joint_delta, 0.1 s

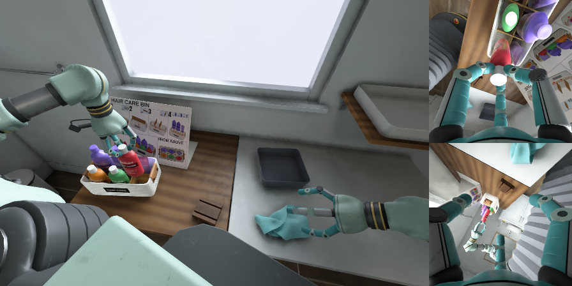R joints 62 51 -80 114 -88 53 23, 408 -67 214, -6 78 -62, -99 -12 -5, 105, tips 0 -60 147, 52 30 147, -52 30 146. L joints 114 99 -110 116 129 -117 -46, 289 521 272, -1 -3 -100, 22 97 -3, 19, tips 0 14 145, 17 -10 146, -17 -10 146. Torso joints 485. Base. Head 30 46. Camera 95 42 722, 60 35 -72, 50 -86 0

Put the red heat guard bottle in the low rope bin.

R500500500502498499503501t500499500i500500500m500500500 L498501491500488514486485t500478486i466516475m533515476 B500500500
